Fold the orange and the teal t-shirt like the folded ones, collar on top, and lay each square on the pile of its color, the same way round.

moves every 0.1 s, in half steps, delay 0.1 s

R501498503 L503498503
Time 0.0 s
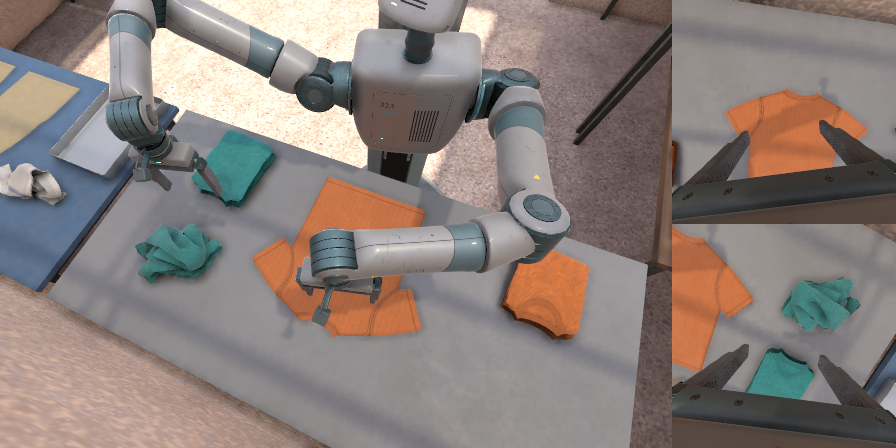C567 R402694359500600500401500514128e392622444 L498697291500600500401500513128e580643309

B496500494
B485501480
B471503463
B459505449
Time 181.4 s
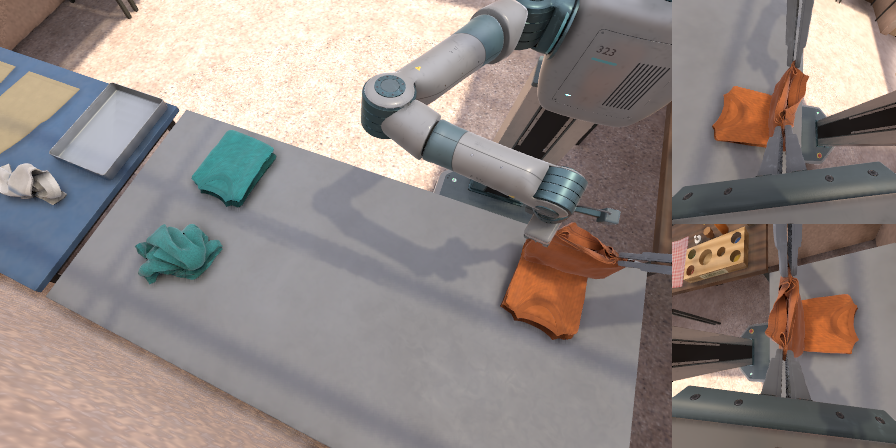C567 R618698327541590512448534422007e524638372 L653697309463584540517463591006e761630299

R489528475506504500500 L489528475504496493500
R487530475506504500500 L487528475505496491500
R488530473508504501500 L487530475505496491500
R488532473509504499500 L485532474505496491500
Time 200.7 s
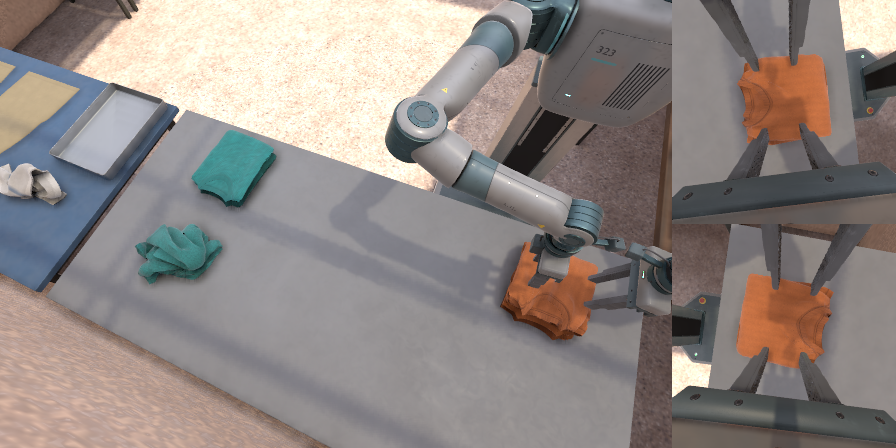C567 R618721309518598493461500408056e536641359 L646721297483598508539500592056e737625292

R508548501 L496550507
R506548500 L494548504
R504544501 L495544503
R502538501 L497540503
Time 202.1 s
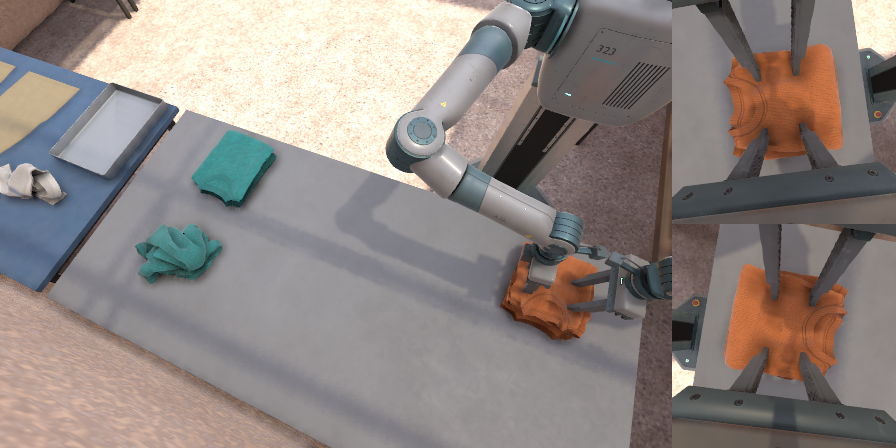C567 R620733308519598491461500408056e537648358 L645733297481598508539500592056e735633290

R497460503 L504458501
R494450506 L506448502
R494446506500500500513 L506446500500500500513e506468506
R489446507503500505500 L509444499499500496500
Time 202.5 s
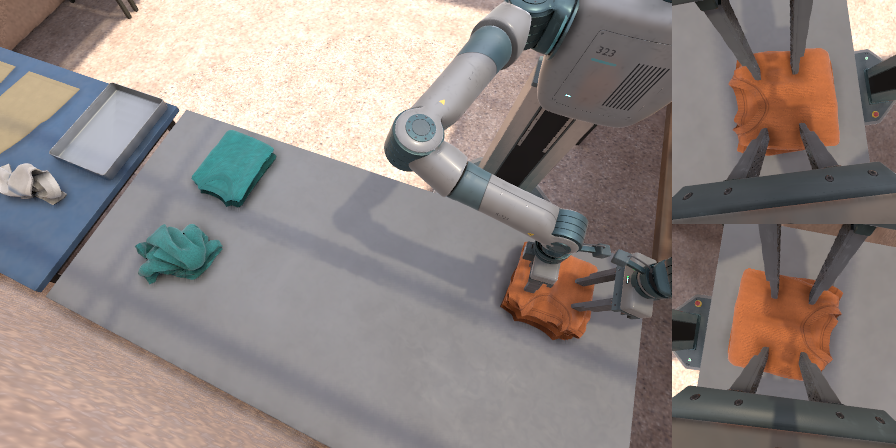C567 R619727308520598492461500408056e536644359 L645727297481598508539500592056e738629291

R485444506504500508522 L508442494497500491522
R478440503504500512500e508448496 L509440491496500488500
R472436501506500513514 L511436487494500487514
R466432501506500513500 L514434484494500487500
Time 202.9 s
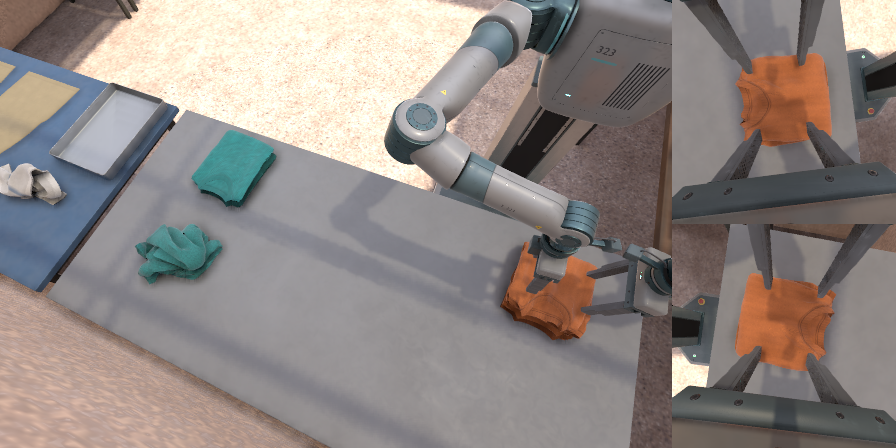C567 R617719309515599493461500408095e536637359 L647718296485599507539500592095e737622292

R460430501506500513513 L515430480494500487513
R453428501506500515500 L516426476494500485500
R451428501504500514500 L517428474494500485500e488454511
R464446501503500509500 L513446481e489464509
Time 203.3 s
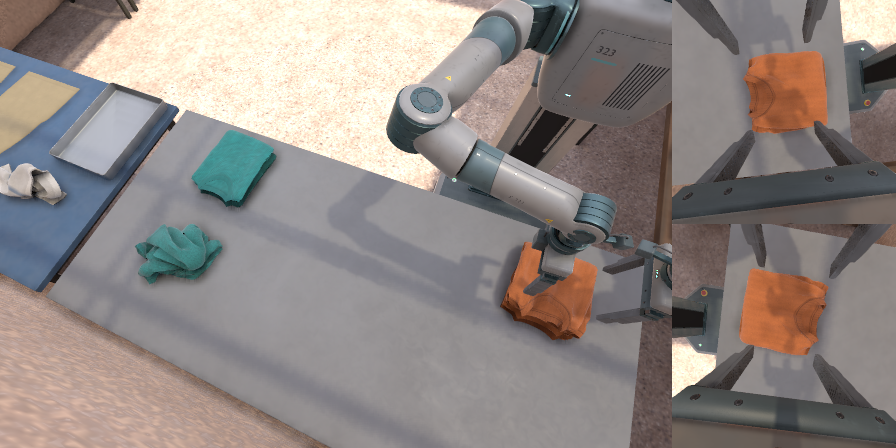C567 R611708308508600497461500408110e536629360 L649707292492600503539500592110e736614294

hold
hold
R497496501
hold
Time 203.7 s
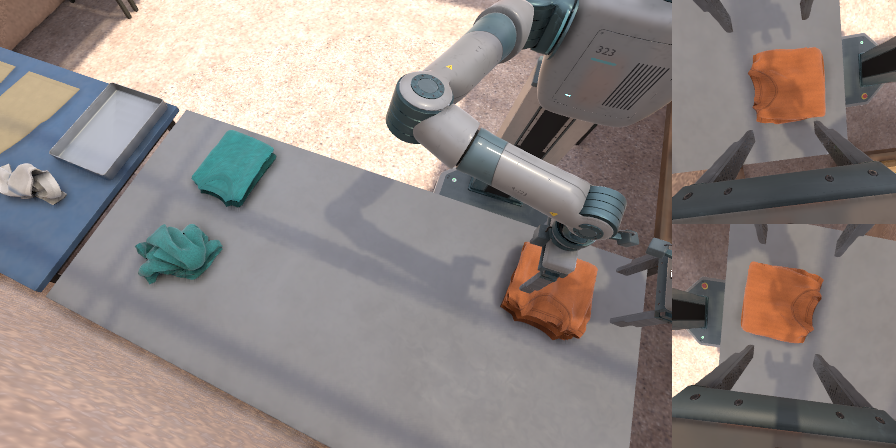C567 R607703308505600498461500408110e536626361 L650702290495600502539500592110e735611295

hold
hold
B501496500
B502489500
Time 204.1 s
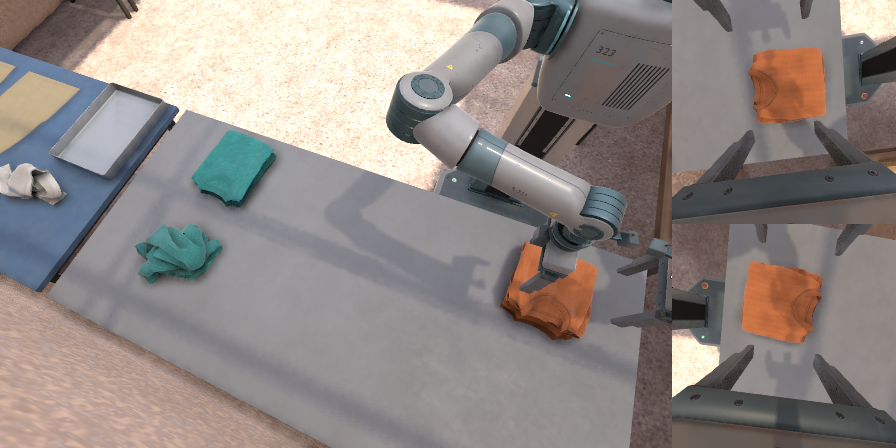C567 R607703308505600498461500408110e536626361 L650702290495600502539500592110e735611295

B503480500
B504471500
B506463500
B507456500
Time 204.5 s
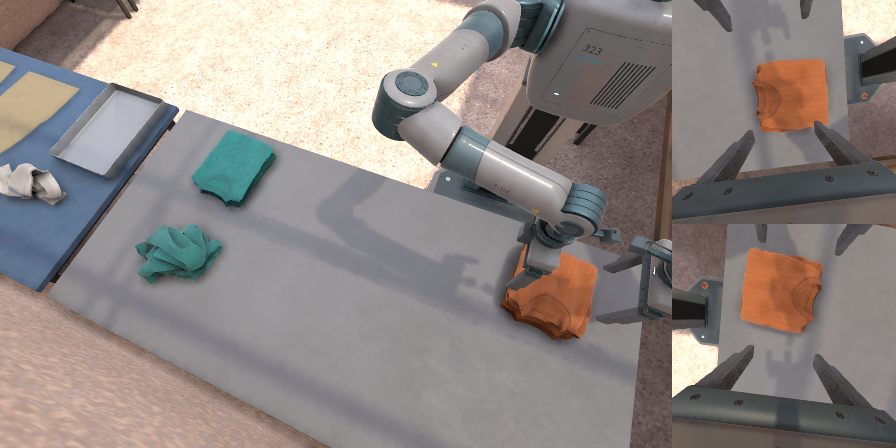C567 R595703311505600498461500408110e524626364 L639702293495600502539500592110e723611298

B508450500
B508445500
B509441500
B510436500
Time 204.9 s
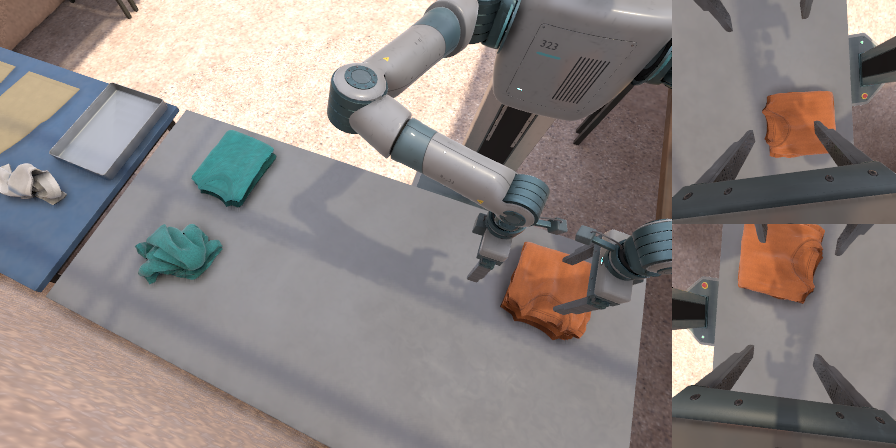C567 R573703317505600498461500408110e501626370 L616703298495600502539500592110e701611303

B511433500
B511431499
B511430499
B511429500
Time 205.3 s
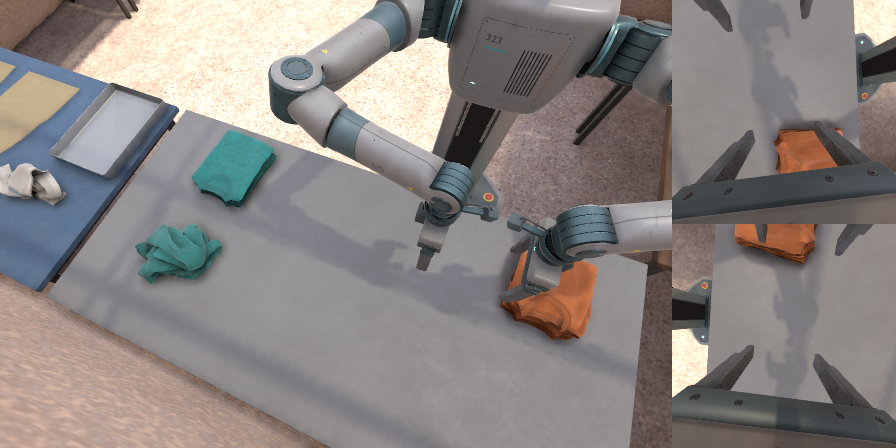C567 R543703324505600498461500408110e472626377 L587703305495600502539500592110e671611310

B511430500
B511432500
B510436500
B509440500
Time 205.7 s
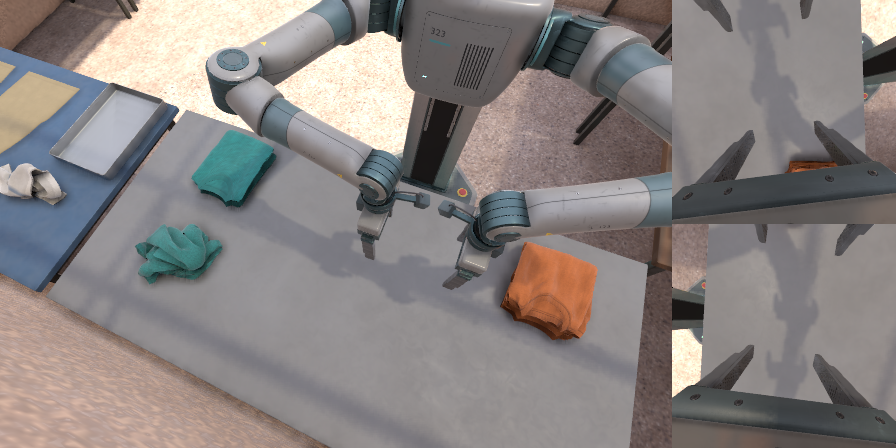C567 R514703331505600498461500408110e443626384 L557702312496600502539500592110e643611317

B509444499
B508450500
B507456500
B506463500
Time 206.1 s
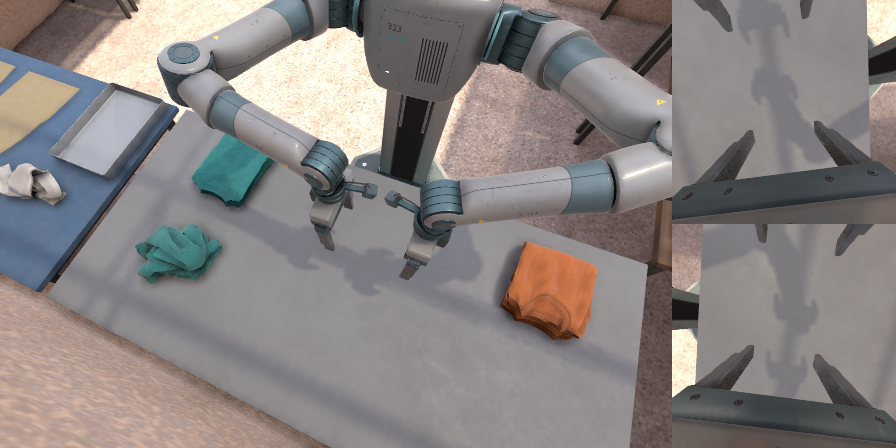C567 R492703336506600498461500408110e422626389 L536702318496600502539500592110e621611322

B505471500
B503479500
B501487500
hold
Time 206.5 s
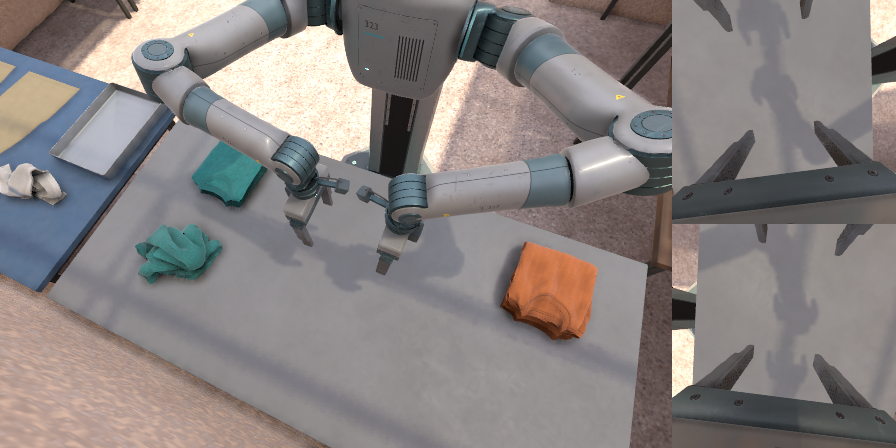C567 R482703338506600498461500408110e412626391 L526702320496600502539500592110e611611325

hold
hold
hold
hold
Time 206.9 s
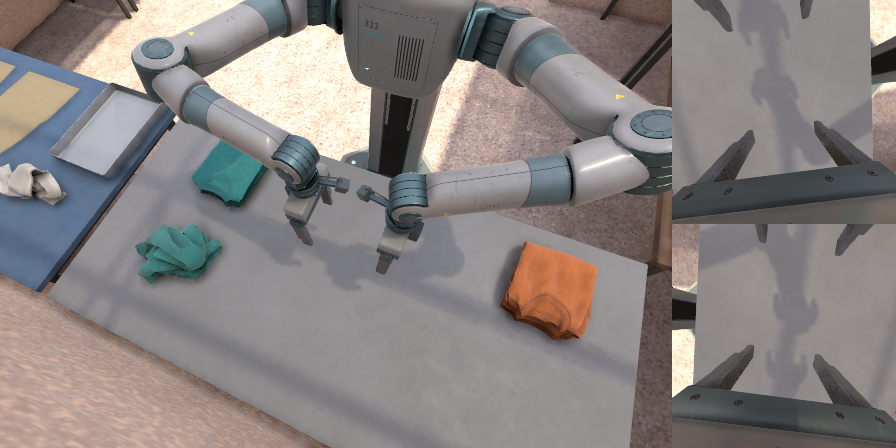C567 R483703338505600498461500408110e412626391 L527702320495600502539500592110e611611325

hold
hold
hold
R495498503
R470494509498500499500 L499496504
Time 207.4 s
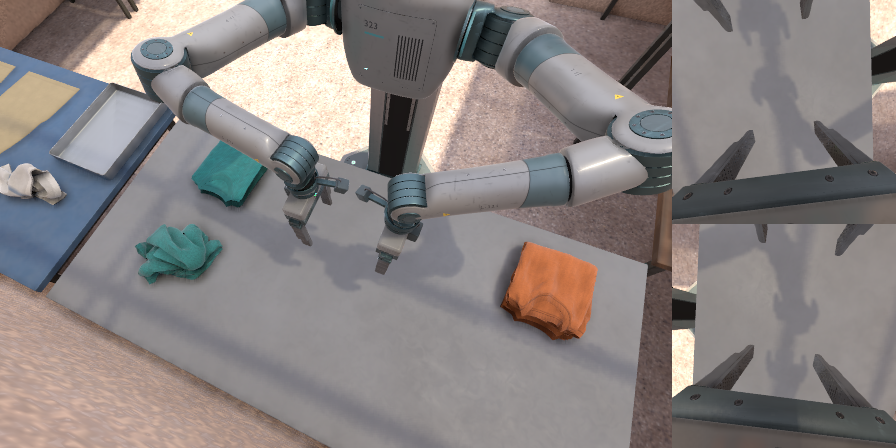C567 R483703338505600498461500408110e412626391 L526702320495600502539500592110e611611325

R438490515496500499497 L496496507499500502500
R413488522496500501500 L494494511501500503500
R401486524496500501500 L492492512
R399488523496500501500e439502568 L494492511501500503500
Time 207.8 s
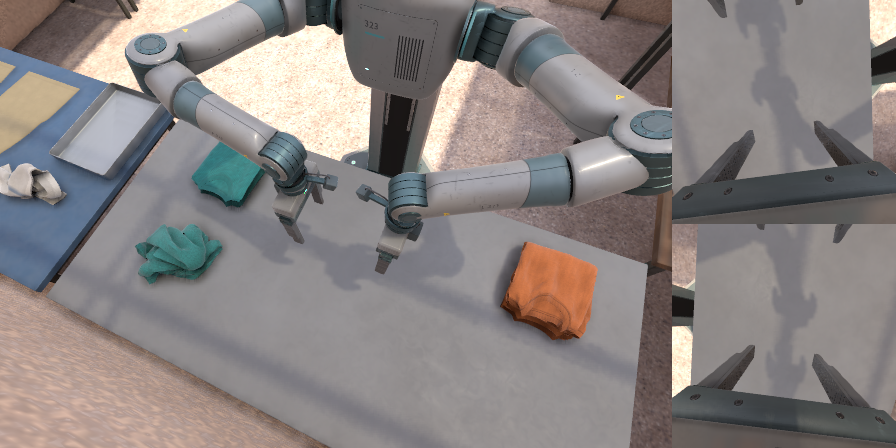C567 R473702340505600496461498408107e404626399 L526702321495600502539500592110e611611325

R401488520494502500500e440502573 L495494509501500503497
R401490520e444502572 L495494509
R401490518496500501497e449504570 L495494509501500503500
R399492517496500501500 L494494511
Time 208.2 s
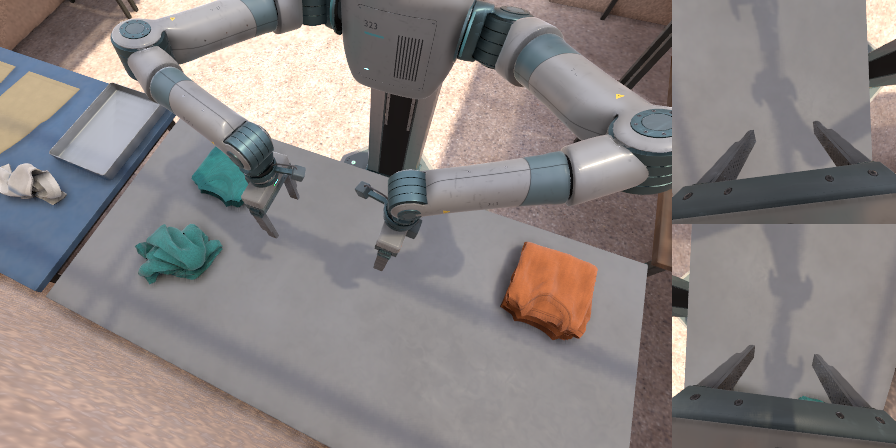C567 R458700343506600493461496408106e394627411 L525701322493600503539500592107e611611325

R400494515496500501500 L494494511501500503500
R403494514494502500500 L494494511
R403494514 L495492509501500504500
R403496512494500500500 L495492509
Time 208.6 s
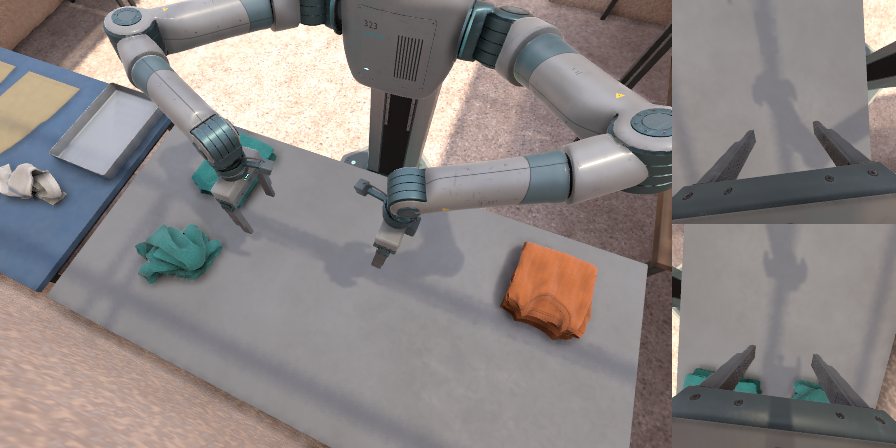C567 R442699345506599490460493408104e387628422 L524701323492600504539500592107e611611325

R403496512496500501496e473508556 L495492509
R406496511493500502500 L495494509501500503500
R406496509 L495494509501500503497
R407498507495502503500 L497494509501500503500
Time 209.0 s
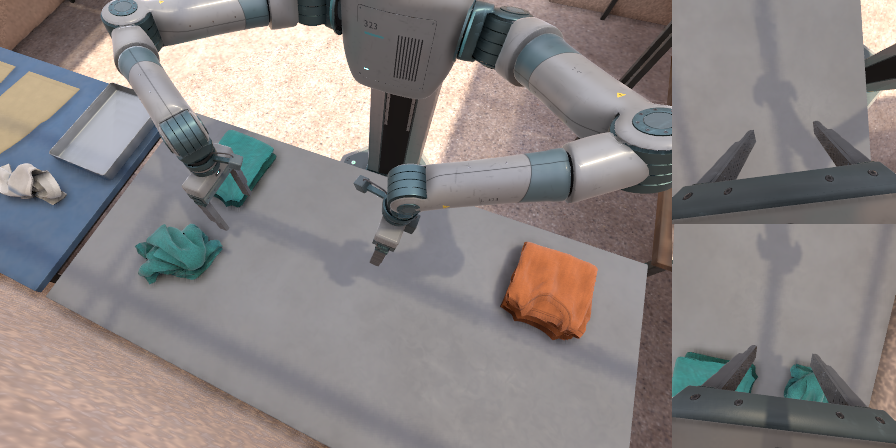C567 R426699347506599487460491409100e383630432 L523700324491599504539500592107e612611325

R405500506496502501500 L497494509501500503500
R408502505496500501500 L497494509501500503500
R406502504494500500500 L495494509501500503500
R406504503e489508534 L494494511501500503500
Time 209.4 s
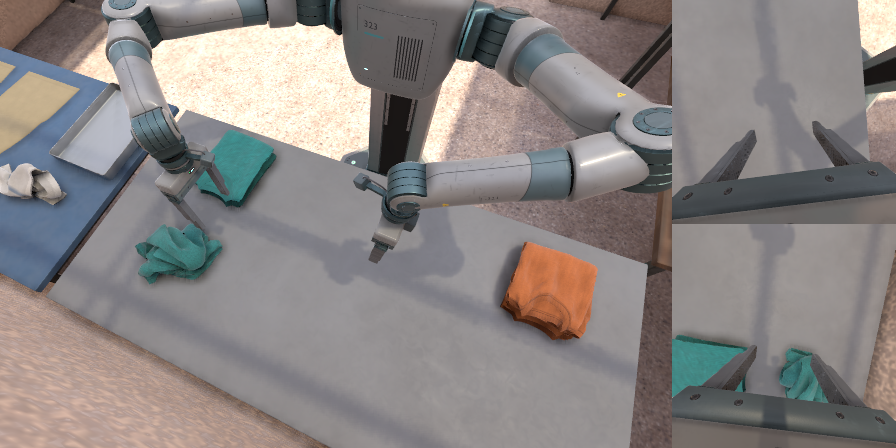C567 R411699347506599485460489409100e380632439 L522699326489599505539500592104e612611325

R407504501493502502500 L494494511501500503500
R408506499 L496494511501500504500
R410508497495502503500 L497494509
R410510497495500503500 L497494509
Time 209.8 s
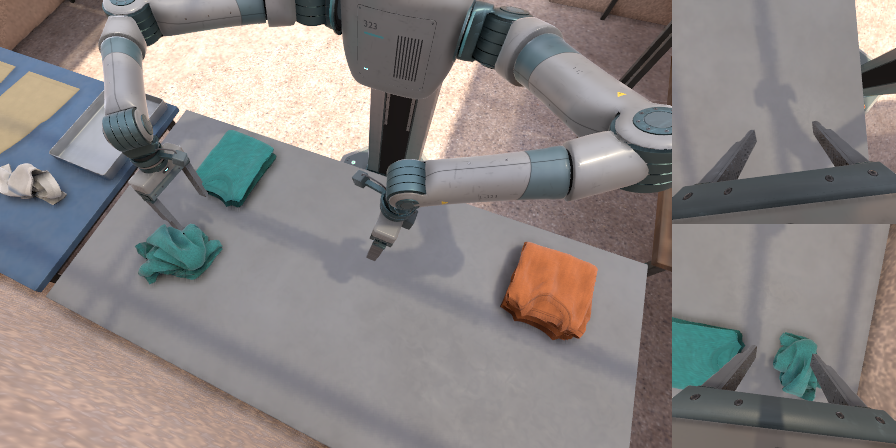C567 R396700347506598482460486410100e378634444 L521698327488599505539500592104e612611325

R409510495495500503500 L497494508501500503497
R410510493493500502500 L497494509501500503500
R410512493 L497494509501500503500
R410514491493502502500e500510494 L497494509501500503500
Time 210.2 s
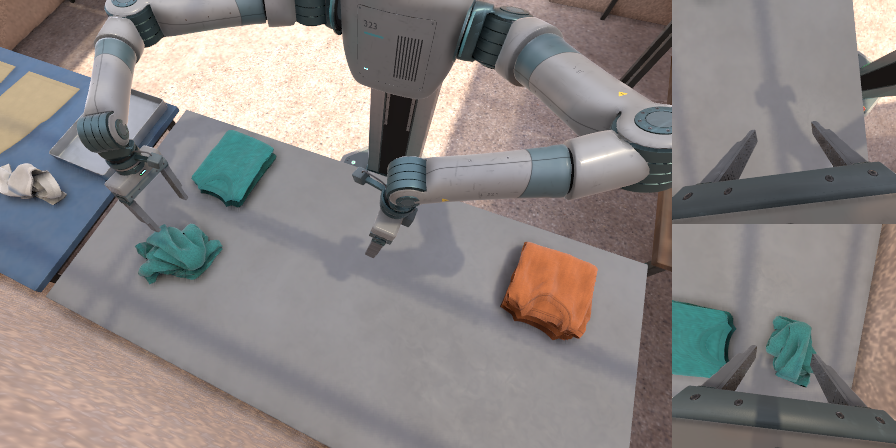C567 R382702346505598480460483410100e378636446 L520697328486599506539500592101e612611325

R410514491 L497492509501500503500
R411516489493502502500 L497492509501500503500
R417516489 L497494508501500503500
R440512491 L498496506
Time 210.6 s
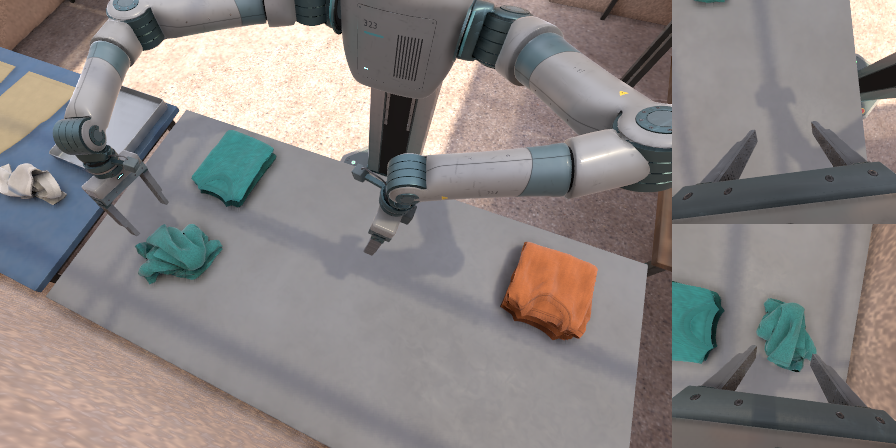C567 R367705344505597477459481411100e378638444 L519697330485599506539500592101e612611325

R468504496
hold
hold
hold
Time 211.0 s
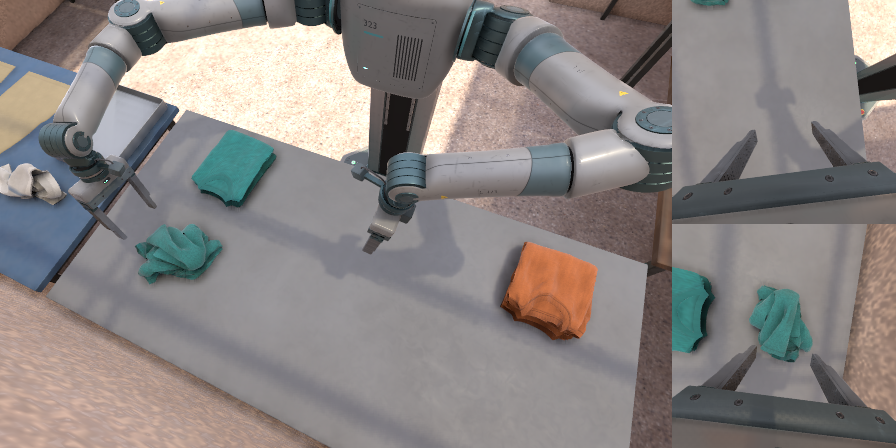C567 R361707343505597476459480411100e378639443 L518696330485599507539500592101e612611325

hold
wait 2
R504496501 L504498501
L506498500
hold
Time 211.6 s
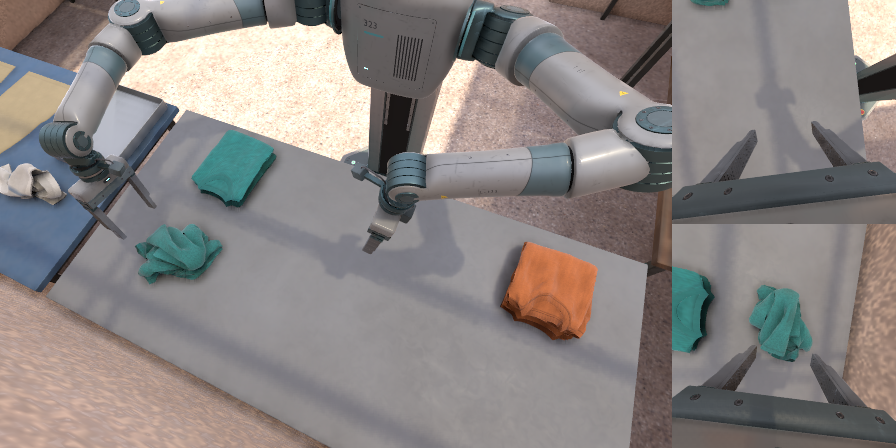C567 R361707344504597476459480411100e378639443 L519696330485599507539500592101e612611325

R504496501
hold
hold
R501496496500514494495
R499498489503528486489
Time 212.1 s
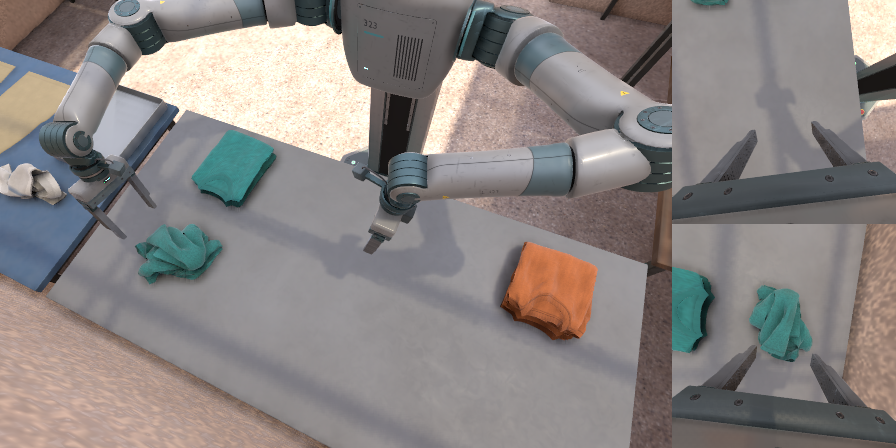C567 R361706343505597476458480412095e378639443 L519696330485599507539500592101e613611325

R498500487503540480500
R497500484504544476495
R497500484504546476500
R499502485504548476494e511500466
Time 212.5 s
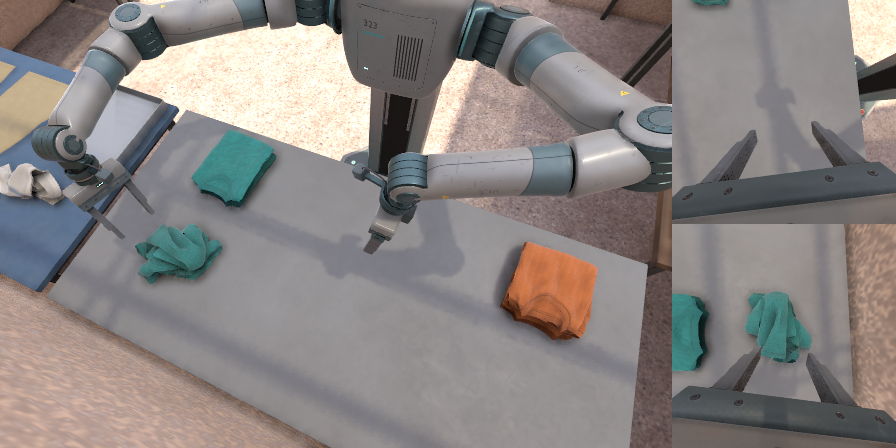C567 R360707341511596476437488423084e379640439 L519696330485599507539500592101e613611325

R500504487506548477500e511506466
R500504487505546478495e511506468
R500504487506546477500e512512470
R500506487504546476494e509514472
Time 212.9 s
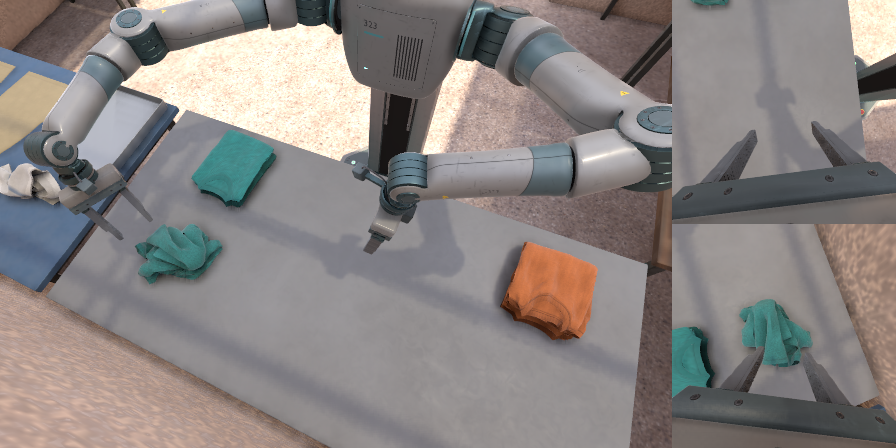C567 R360708339517595475419499442073e380641435 L519696330485599507539500592101e613611325

R502508488504546476500e509514473 L501500503
R504510489504546476494
R504510489503548478500
R503510491505548478495
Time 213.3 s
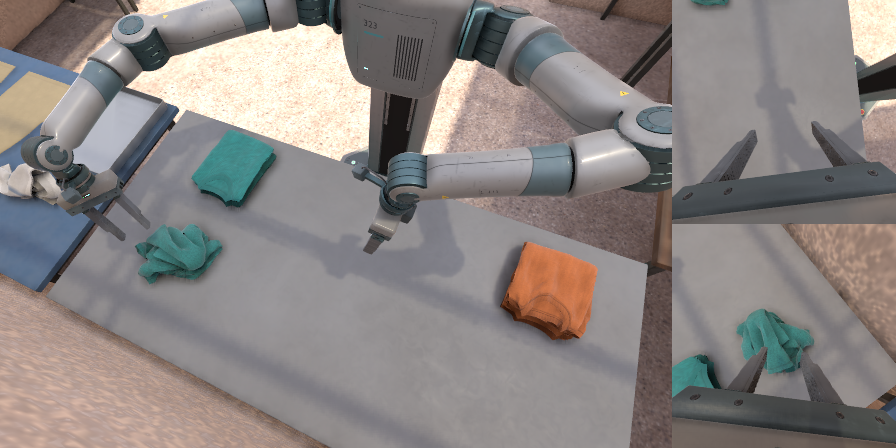C567 R360710336523593472407512465061e381643433 L519697330485599507539500592101e613611325

R503510491504546476500
R503510491504546476494
R505512491504546476500
R507514492506546477496
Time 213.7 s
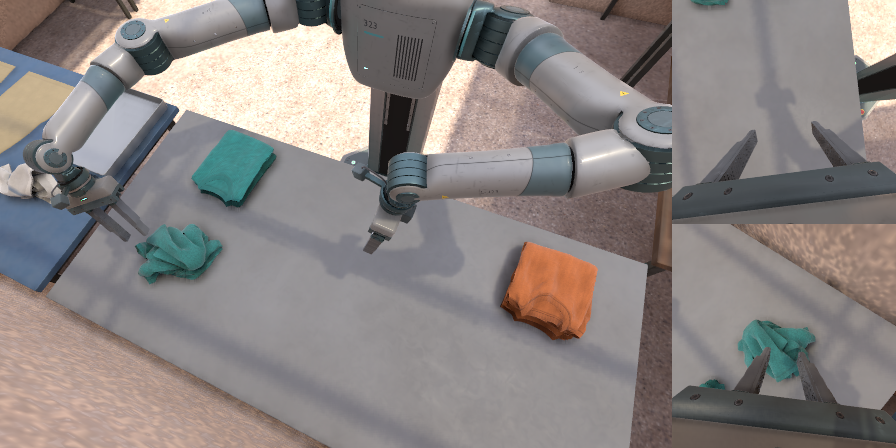C567 R360712335527591468404525490050e381645432 L519696330485599507539500592101e612611325

R506516494505542478500
R506516494506536481496 L504498501
R508522494506530483500
R511526493508528484496e509516478
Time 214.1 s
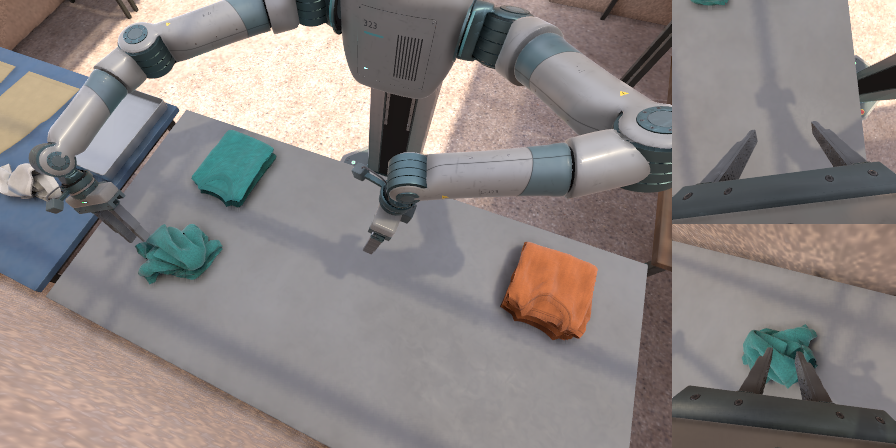C567 R361715334530589465407536511042e382648432 L519696330485599507539500592101e613611325

R511530493508528484500e509516478
R513534494508528484496e509516480
R515536494508528484500
R513536494506526483500
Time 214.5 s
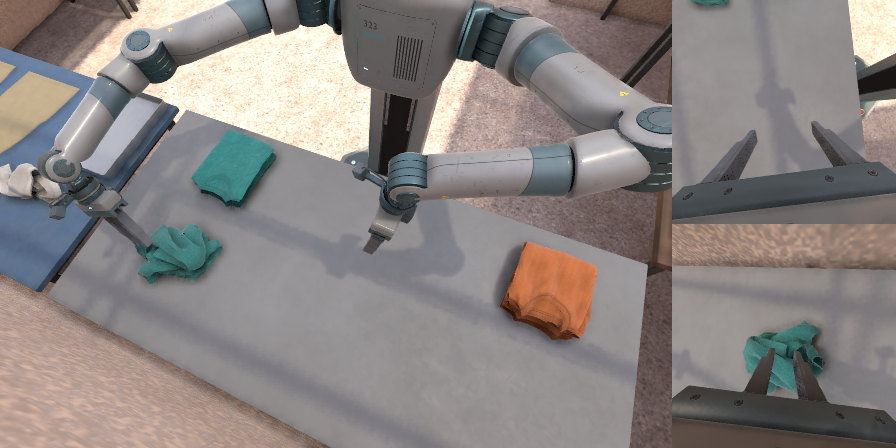C567 R362721332533587464414543526034e382650430 L519696330485599507539500592101e613611325

R509528497504520489500
hold
hold
hold
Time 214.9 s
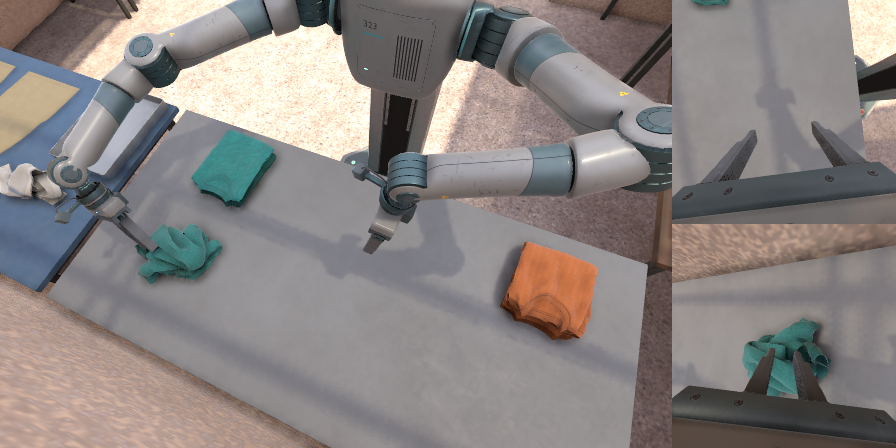C567 R363725331534586463419547534034e383652430 L519696330485599507539500592101e613611325

hold
R507504498
R510512495
R511520491
R512522489
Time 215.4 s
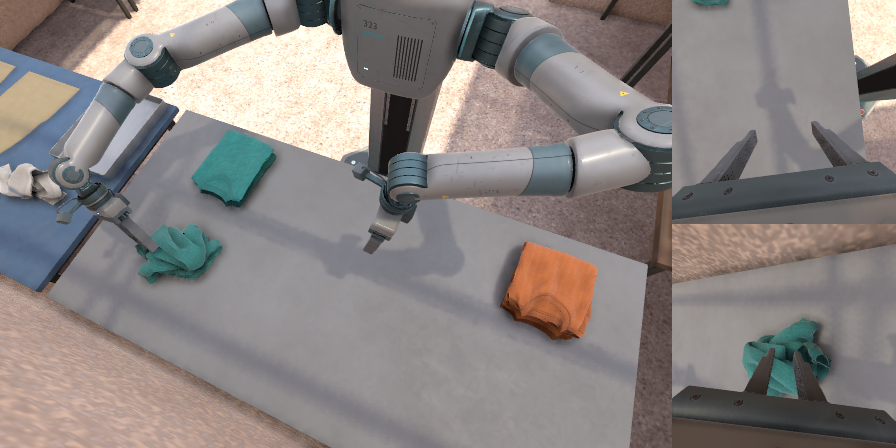C567 R364726331534586462419547535034e383653429 L519696330485599507539500592101e613611325

R513522487
R515522488
R513522487500500500500
R512520489
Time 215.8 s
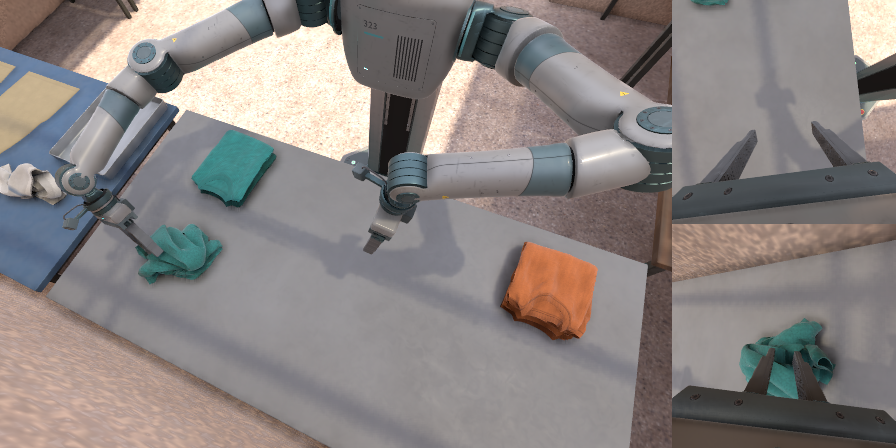C567 R365730329534586463419547535034e384656427 L519696330485599507539500592101e613611325

R509514492
R508506496
hold
R504498501500500500490
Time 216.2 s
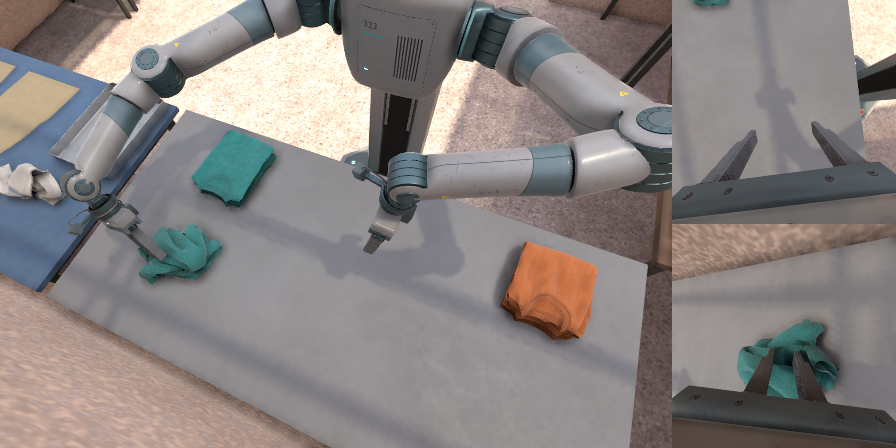C567 R366733327534586463419547535034e385657426 L519696330485599507539500592101e613611325

R504498501500500500490
R504498501500500500497
R504496501500500500503
R504496501500500500492
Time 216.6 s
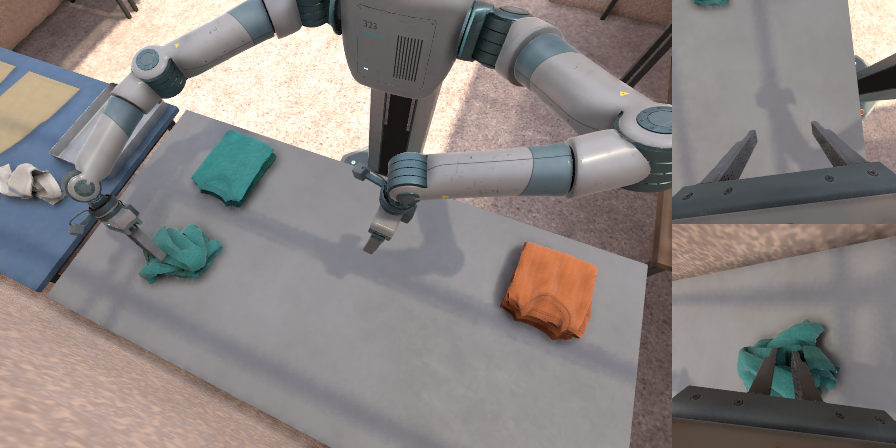C567 R366733327534586463419547535027e385657425 L519696330485599507539500592101e613611325

hold
hold
hold
R504496501500500500493
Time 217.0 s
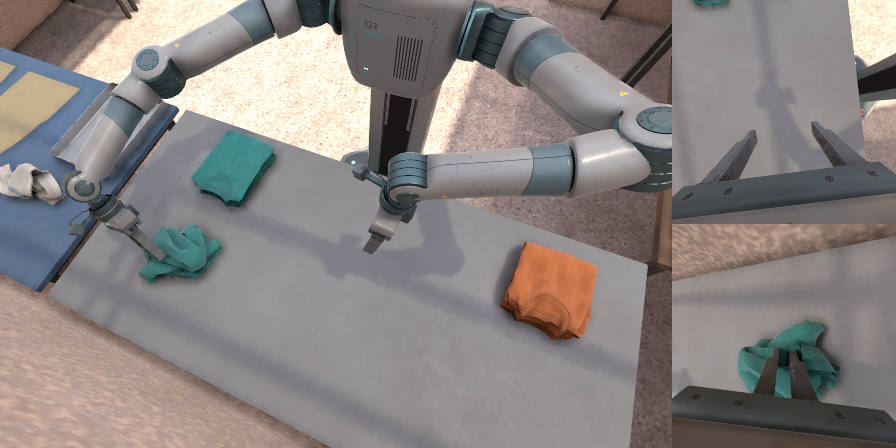C567 R366733327534586463419547535018e385657425 L519696330485599507539500592101e613611325

hold
R506496502
hold
R504496501499500502496
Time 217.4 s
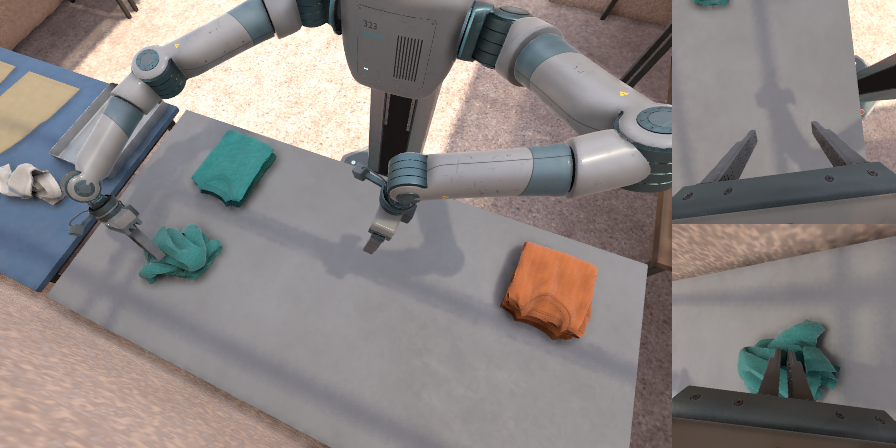C567 R367733327535586463419548535012e385657425 L519696330485599507539500592101e613611325

hold
R504496501500500500503
R504498501500500500500
R506498502500500500495
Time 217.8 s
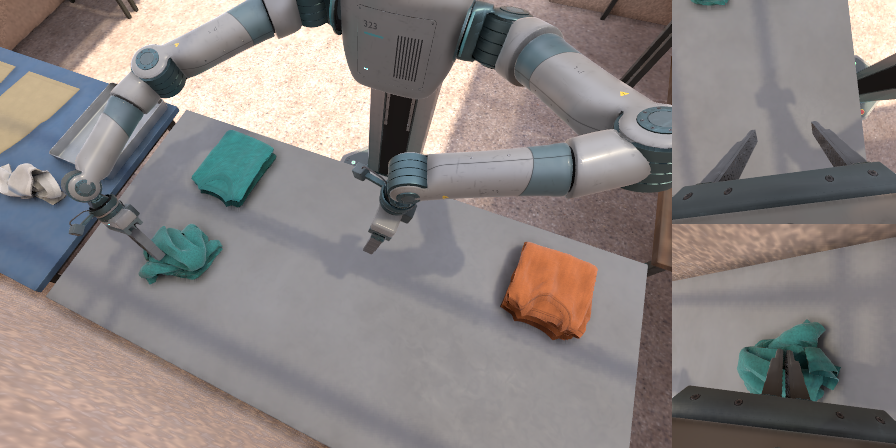C567 R367732327534586463419547535007e385657425 L519696330485599507539500592101e613611325

hold
hold
hold
hold
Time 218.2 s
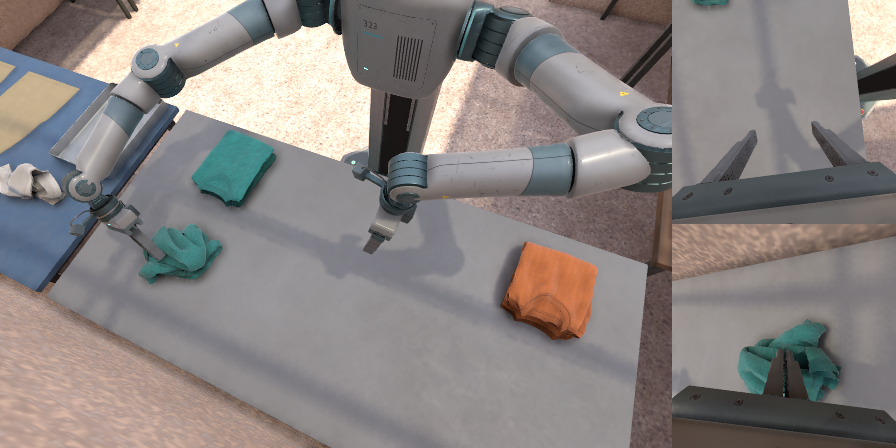C567 R367732327534586463419547535003e385657426 L519696330485599507539500592101e613611325

R504496501
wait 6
R503484503
R503472503
R501460503
R504456501
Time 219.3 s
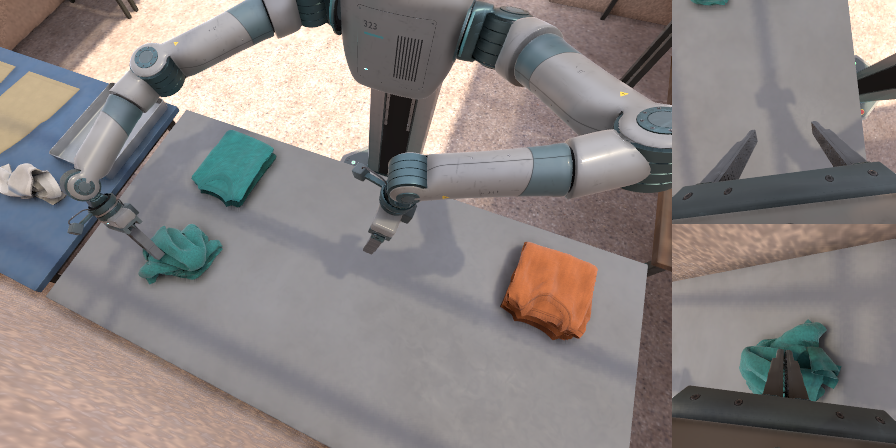C567 R367730327534586463419547535003e385655426 L519696330485599507539500592101e613611325

R504454501
R504458501
R504468501
hold
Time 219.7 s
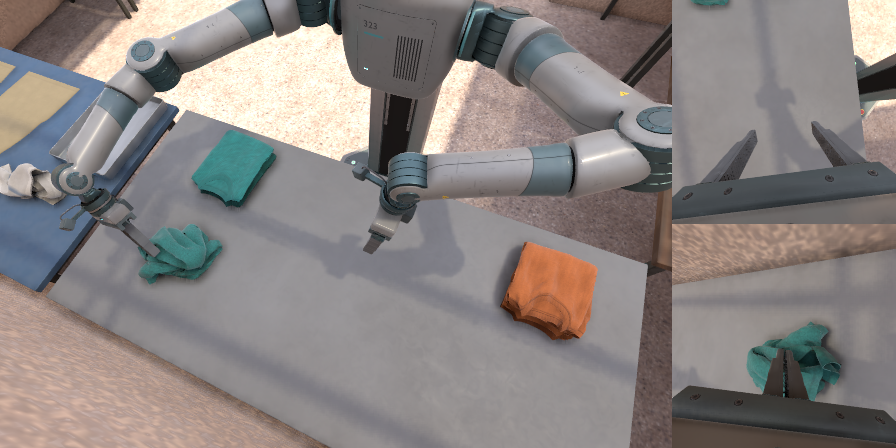C567 R367723327534586463419547535003e384653427 L519696330485599507539500592101e613611325

hold
hold
R501496503
hold
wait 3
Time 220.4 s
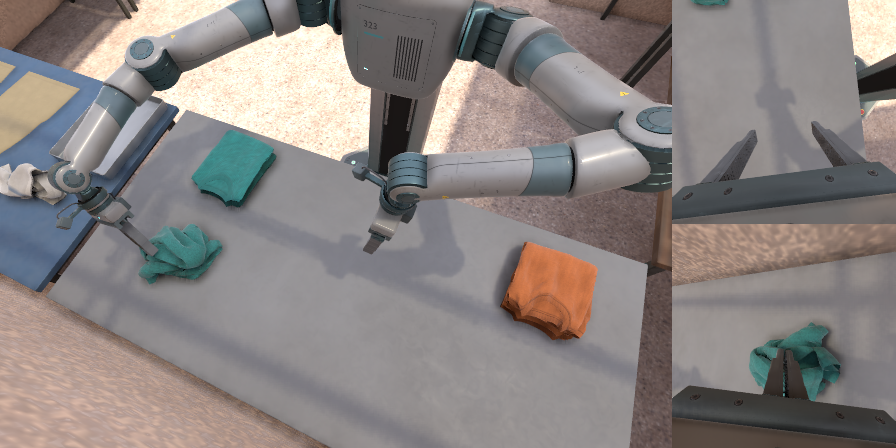C567 R367723327534586463419547535003e384652427 L519696330485599507539500592101e613611325

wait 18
R506478502499500497500 L509496497501500504500
R510460501e500484494 L518492496501500509500
R513444500497500495500e499474496 L526490492503500511500e546510507
R516438501497500495500 L528488491504500514500
R518436502498500493500 L528486491504500512500
